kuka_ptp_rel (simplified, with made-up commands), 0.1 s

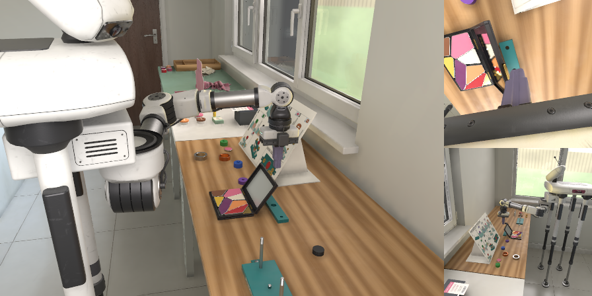R joints -75 100 83 98 79 96 75, 704 219 133, 0 0 -100, 99 -15 0, 0. Torso joints 528. Base. Camera 179 -712 617, 32 87 -38, 94 -34 0

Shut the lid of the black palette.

PTP_REL {A1 0.01, A2 -0.41, A3 0.47, A4 0.12, A5 0.46, A6 -0.40, A7 -0.01}
GRIP(0.5)
